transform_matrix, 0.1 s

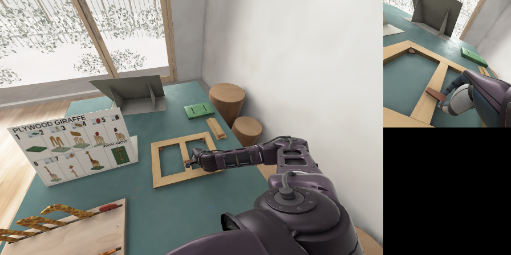R 413 -169 829, 9 24 -97, 95 -32 1, 6, tips 13 25 105, 13 52 105, 6 37 61, -9 34 53, -18 33 48. Base. Head -24 48. Camera 122 -35 1445, 61 -27 -74, -41 -91 0
matrix: 0.307 0.947 0.093 0.413 0.916 -0.321 0.241 -0.169 0.258 0.011 -0.966 0.829; gripper: 0.006; thumb: 0.013 0.025 0.105; index: 0.013 0.052 0.105; middle: 0.006 0.037 0.061; ring: -0.009 0.034 0.053; little: -0.018 0.033 0.048
base: 0.000 0.000 0.000
head: -0.421 0.839

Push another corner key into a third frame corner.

matrix: 0.307 0.947 0.093 0.413 0.916 -0.320 0.241 -0.169 0.258 0.012 -0.966 0.852; gripper: 0.000; thumb: 0.013 0.030 0.104; index: 0.013 0.048 0.105; middle: 0.006 0.036 0.060; little: -0.017 0.033 0.048
head: -0.418 0.839
